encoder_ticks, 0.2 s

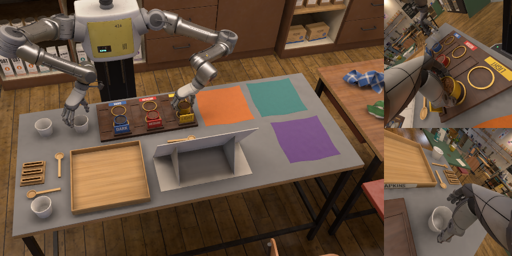R joints 109 55 -111 128 -107 86 -36, 474 -214 908, 0 0 -100, 63 -77 0, 96, tips 10 -5 134, 25 107 136, 7 107 136, -11 108 131. L joints 31 71 -22 123 106 -76 -41, 495 287 896, 0 0 -100, 0 100 0, 53, tips 13 -14 134, 25 -81 135, 7 -85 135, -11 -80 131. Torso joints 645. Base. Camera 1811 -69 2231, -64 20 -74, 26 97 3
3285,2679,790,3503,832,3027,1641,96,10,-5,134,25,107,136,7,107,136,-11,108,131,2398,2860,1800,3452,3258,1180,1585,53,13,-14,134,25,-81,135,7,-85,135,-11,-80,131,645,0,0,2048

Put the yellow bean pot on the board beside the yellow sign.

3285,2680,790,3503,832,3026,1641,96,10,-4,134,25,107,136,7,108,136,-11,108,131,2389,2855,1796,3452,3249,1187,1579,38,14,-44,128,24,-64,131,7,-75,133,-11,-75,130,646,0,0,2048
